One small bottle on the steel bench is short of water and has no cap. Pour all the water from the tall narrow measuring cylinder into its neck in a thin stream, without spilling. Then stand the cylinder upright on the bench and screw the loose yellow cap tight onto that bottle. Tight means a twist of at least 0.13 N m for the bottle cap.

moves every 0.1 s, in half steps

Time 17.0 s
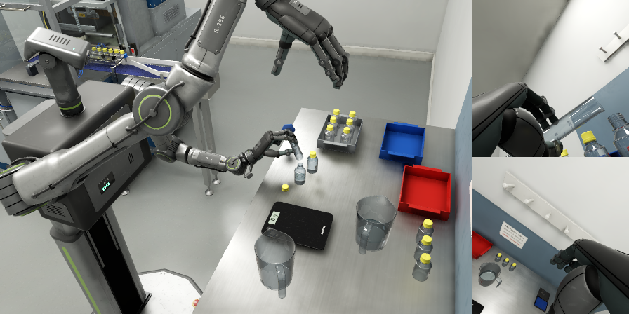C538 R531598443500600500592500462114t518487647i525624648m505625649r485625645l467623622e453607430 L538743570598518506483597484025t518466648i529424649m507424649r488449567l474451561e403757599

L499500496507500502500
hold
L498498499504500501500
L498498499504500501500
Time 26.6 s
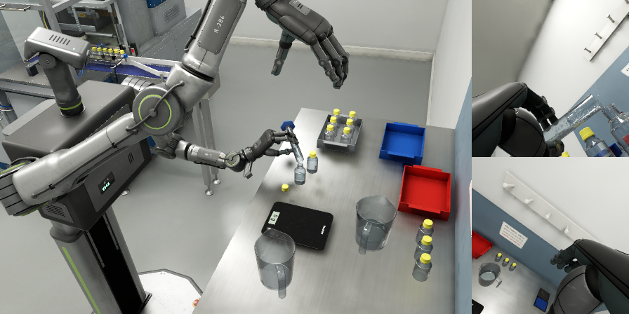C538 R531598443500600500592500462114t518487647i525624648m505625649r485625645l467623622e453607430 L538742570597522510478598499024t520467648i528424649m508425649r488449567l474451561e403756603

hold
hold
hold
hold
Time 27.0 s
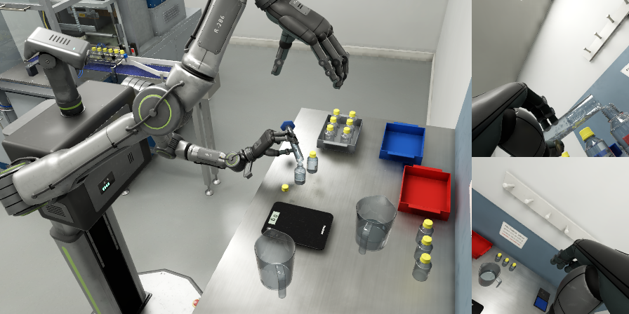C538 R531598443500600500592500462114t518487647i525624648m505625649r485625645l467623622e453607430 L538742569597522510478598499024t520467648i528424649m508425649r488449567l474451561e404756603

hold
hold
hold
L498494499502500499500
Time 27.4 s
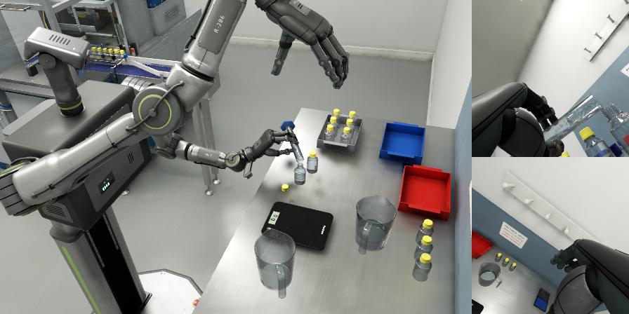C538 R531598443500600500592500462114t518487647i525624648m505625649r485625645l467623622e453607430 L538742569597521510478598499024t520467648i528424649m508425649r488449567l474451561e404756603

hold
hold
L496496499502500501500
hold
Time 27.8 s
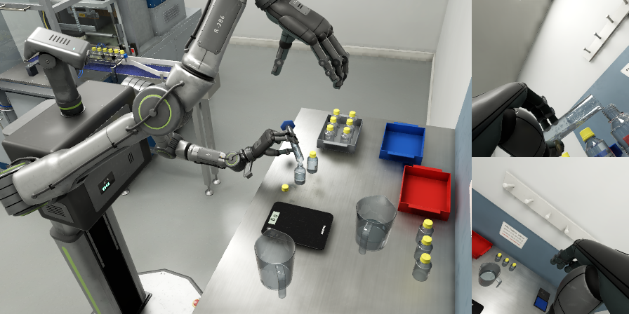C538 R531598443500600500592500462114t518487647i525624648m505625649r485625645l467623622e453607430 L538742569597522510478598500024t520467648i528424649m508425649r488449567l474451561e404755603

hold
L498496499
hold
hold
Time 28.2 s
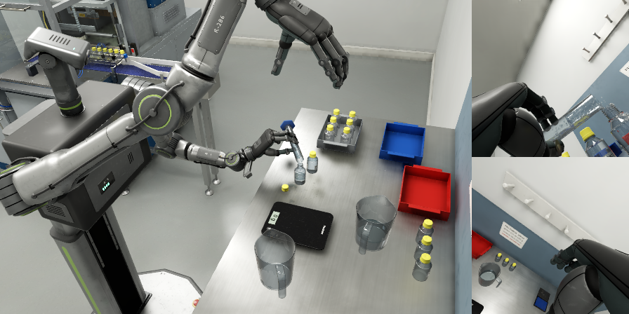C538 R531598443500600500592500462114t518487647i525624648m505625649r485625645l467623622e453607430 L538742570597522510478598500024t520467648i528424649m508425649r488449567l474451561e403755603

L498496499502500499500
hold
hold
hold
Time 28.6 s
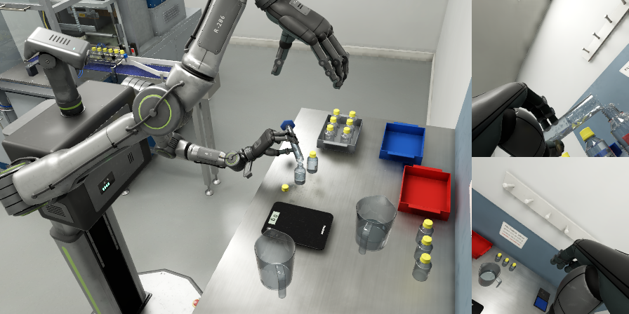C538 R531598443500600500592500462114t518487647i525624648m505625649r485625645l467623622e453607430 L538742569597522510478598501024t520467648i528424649m508425649r488449567l474451561e404755603

hold
L498496499502500499500
hold
L498494499
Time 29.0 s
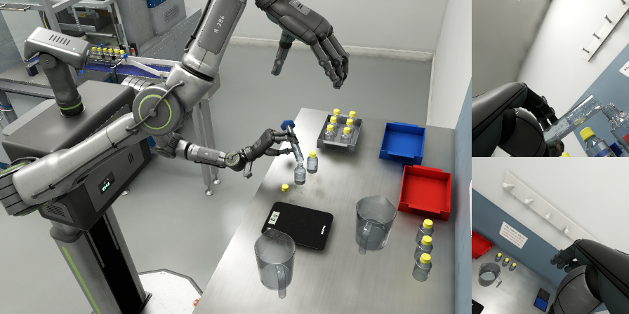C538 R531598443500600500592500462114t518487647i525624648m505625649r485625645l467623622e453607430 L538742569597522510478598501024t520467648i528424649m508425649r488449567l474451561e404755603

hold
hold
L496496499502500499500
hold
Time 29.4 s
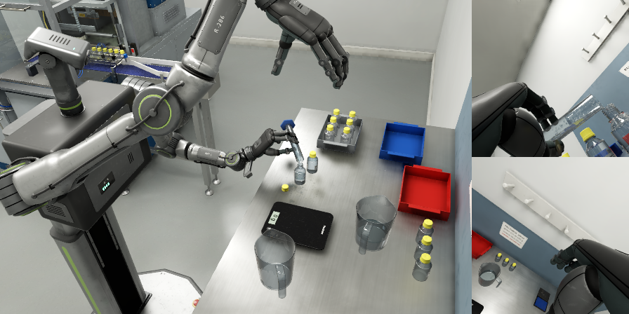C538 R531598443500600500592500462114t518487647i525624648m505625649r485625645l467623622e453607430 L538741569597522510478598501024t520467648i528424649m508425649r488449567l474451561e404755604

hold
L498496499
hold
hold
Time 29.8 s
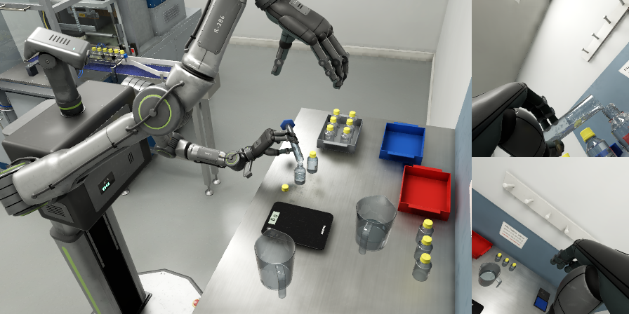C538 R531598443500600500592500462114t518487647i525624648m505625649r485625645l467623622e453607430 L538741569597522510478598502024t520467648i528424649m508425649r488449567l474451561e404755604

L498496499502500499500
hold
hold
hold
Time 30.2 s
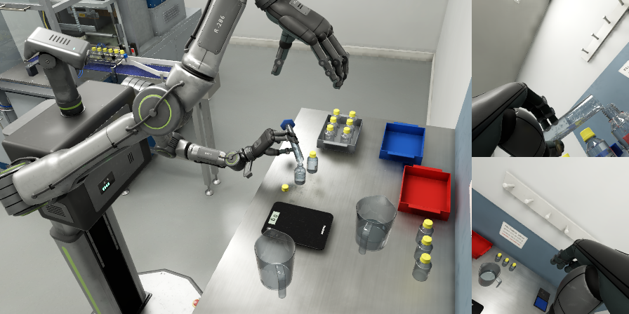C538 R531598443500600500592500462114t518487647i525624648m505625649r485625645l467623622e453607430 L538741569597521510478598502024t520467648i528424649m508425649r488449567l474451561e404755604

hold
L496496499502500501500
hold
L498494499
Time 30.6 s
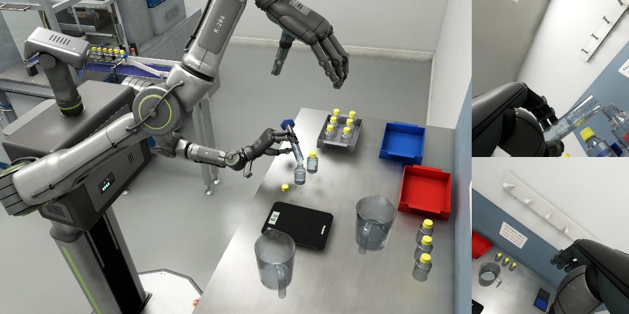C538 R531598443500600500592500462114t518487647i525624648m505625649r485625645l467623622e453607430 L538741569597522510478597503024t520467648i528424649m508425649r488449567l474451561e404755604

hold
hold
hold
L496496499502500499500
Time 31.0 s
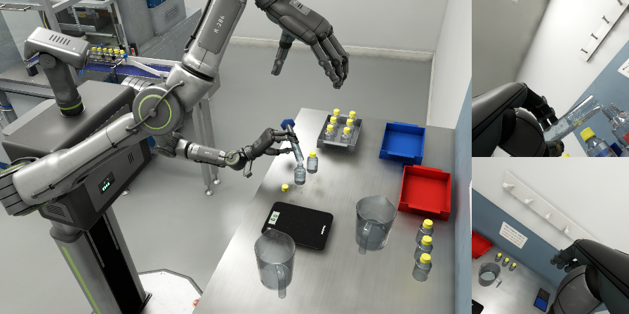C538 R531598443500600500592500462114t518487647i525624648m505625649r485625645l467623622e453607430 L538741569597522510477597503024t520467648i528424649m508425649r488449567l474451561e404755604

hold
hold
hold
L498496499502500499500
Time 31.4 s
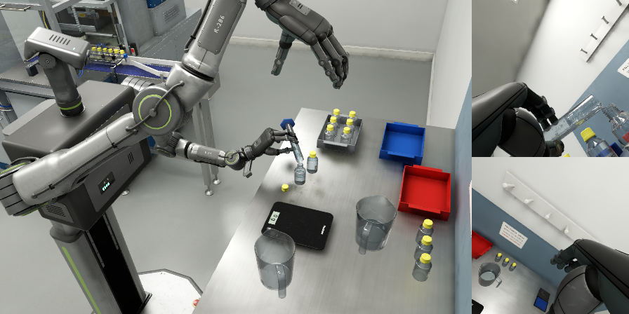C538 R531598443500600500592500462114t518487647i525624648m505625649r485625645l467623622e453607430 L538741570597522511478597504024t520467648i528424649m508425649r488449567l474451561e404755604

hold
hold
hold
hold
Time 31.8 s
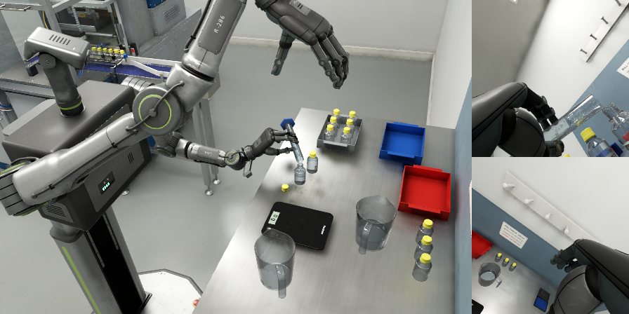C538 R531598443500600500592500462114t518487647i525624648m505625649r485625645l467623622e453607430 L538741569597522511478597504024t520467648i528424649m508425649r488449567l474451561e404755604

L498496499502500499500
hold
hold
hold
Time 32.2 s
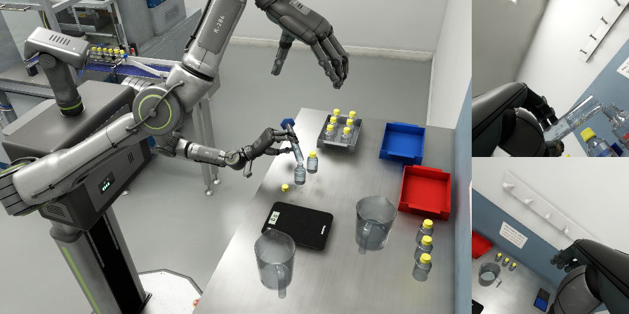C538 R531598443500600500592500462114t518487647i525624648m505625649r485625645l467623622e453607430 L538741569597522511478597505024t520467648i528424649m508425649r488449567l474451561e404755604

hold
hold
L498494499502500499500
hold
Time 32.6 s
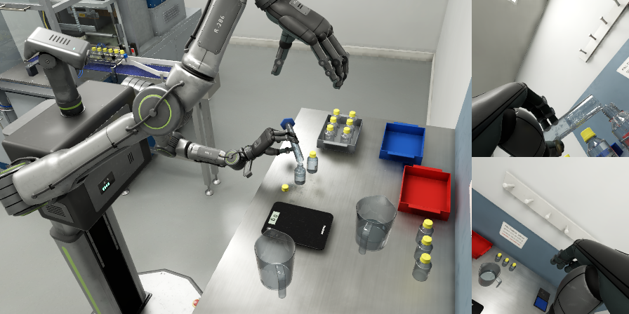C538 R531598443500600500592500462114t518487647i525624648m505625649r485625645l467623622e453607430 L538741569597522511478597505024t520467648i528424649m508425649r488449567l474451561e404754604

hold
hold
hold
hold
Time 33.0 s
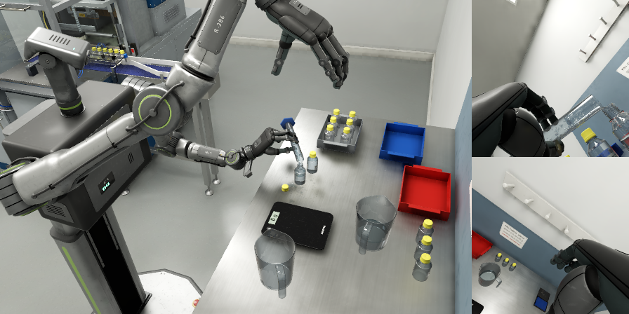C538 R531598443500600500592500462114t518487647i525624648m505625649r485625645l467623622e453607430 L538740569597522511478597505024t520467648i528424649m508425649r488449567l474451561e404754605

hold
hold
hold
L496496499502500499500
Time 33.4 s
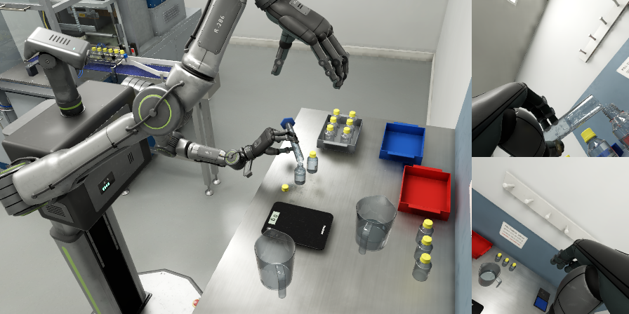C538 R531598443500600500592500462114t518487647i525624648m505625649r485625645l467623622e453607430 L538740569597522511478597505024t520467648i528424649m508425649r488449567l474451561e404754605

hold
L496496499502500501500
hold
L498496499
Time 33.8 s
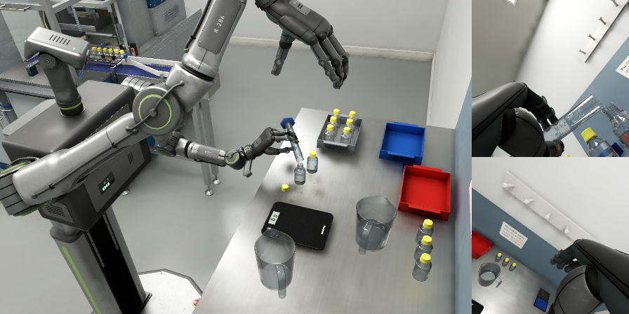C538 R531598443500600500592500462114t518487647i525624648m505625649r485625645l467623622e453607430 L538740570597522511477597506024t520467648i528424649m508425649r488449567l474451561e404754605

L498494499502500499500
hold
hold
L498496499502500499500
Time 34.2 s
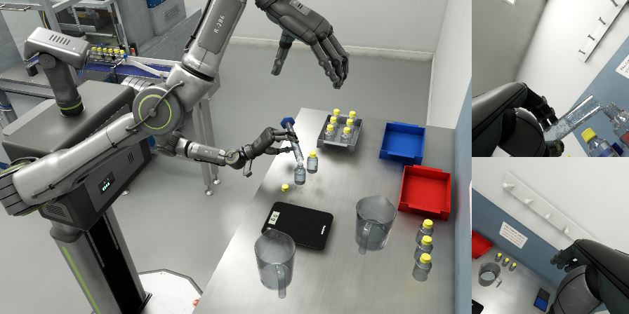C538 R531598443500600500592500462114t518487647i525624648m505625649r485625645l467623622e453607430 L538740570597522511477597507024t520467648i528424649m508425649r488449567l474451561e404754605

hold
L497496497
L497496497502500499500
hold
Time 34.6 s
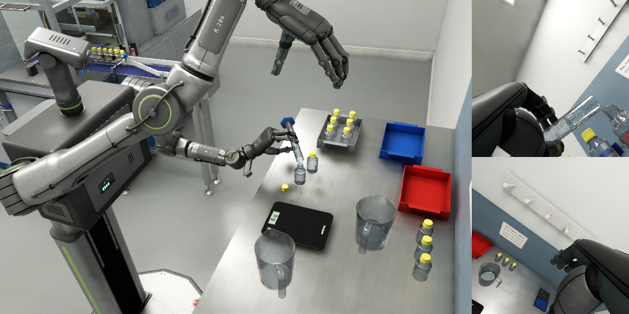C538 R531598443500600500592500462114t518487647i525624648m505625649r485625645l467623622e453607430 L538740569597522511477597507024t520467648i528424649m508425649r488449567l474451561e404754605

L496494499504500499500
hold
hold
L498496499
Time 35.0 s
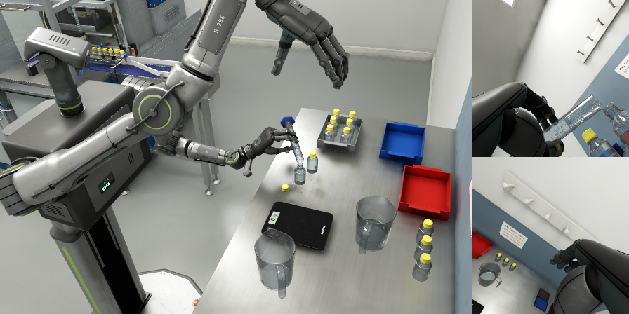C538 R531598443500600500592500462114t518487647i525624648m505625649r485625645l467623622e453607430 L538740569597521512478597508024t520467648i528424649m508425649r488449567l474451561e404754605

L498496499502500501500
hold
L498494499
hold
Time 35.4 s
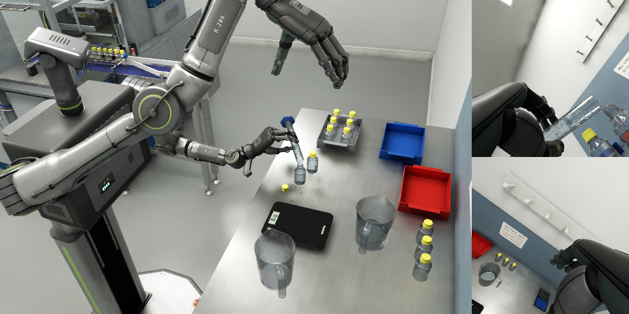C538 R531598443500600500592500462114t518487647i525624648m505625649r485625645l467623622e453607430 L538740569597522512477597509024t520467648i528424649m508425649r488449567l474451561e404754606

L498494499502500499500
hold
hold
L497496497502500499500
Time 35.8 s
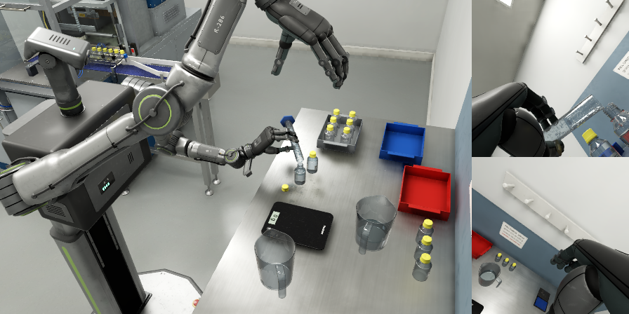C538 R531598443500600500592500462114t518487647i525624648m505625649r485625645l467623622e453607430 L538739569597522512477597510024t520467648i528424649m508425649r488449567l474451561e404754606

hold
L495494497502500499500
L496494499504500499500
L498494499
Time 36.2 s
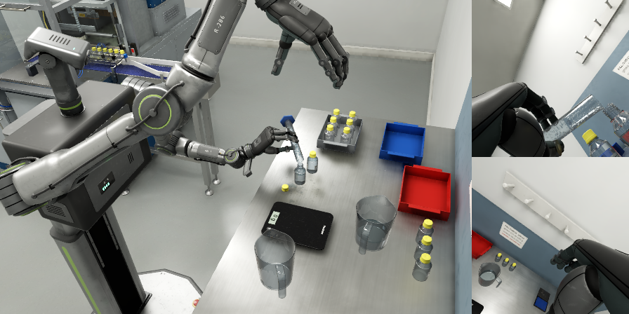C538 R531598443500600500592500462114t518487647i525624648m505625649r485625645l467623622e453607430 L538739569597521512477597511024t520467648i528424649m508425649r488449567l474451561e404754606

L498494499504500501500
hold
L498494499504500501500
hold
